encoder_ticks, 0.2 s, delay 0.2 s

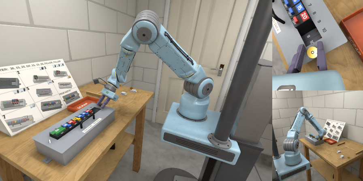R joints -47 48 -45 121 84 79 16, 527 230 980, 24 68 -70, 94 -34 0, 30. Torso joints 595. Camera 104 747 1325, 35 -86 -37, -91 -40 6
1519,2590,1538,3424,3004,2943,2227,30,595

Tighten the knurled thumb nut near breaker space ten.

1548,2580,1542,3448,2983,2957,2191,30,595
